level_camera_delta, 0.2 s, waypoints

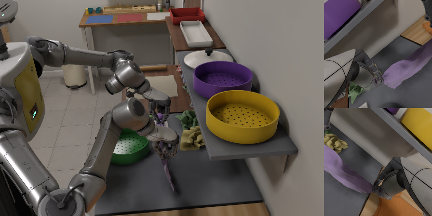R -5 712 816, 0 100 0, 98 0 17, 0, tips 17 42 133, 18 57 134, 7 49 68, -12 47 60. L -25 713 1031, 0 100 0, -100 0 0, 0, tips 17 -44 133, 18 -59 135, 7 -49 68, -11 -46 60. Base. Camera 919, -1 54 84, 100 3 0

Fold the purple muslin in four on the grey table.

R491486499500500500500t501510496i502490496m500499501r500500500 L491486498500500500501t501489496i502511496m500501500r500500500 B500500500
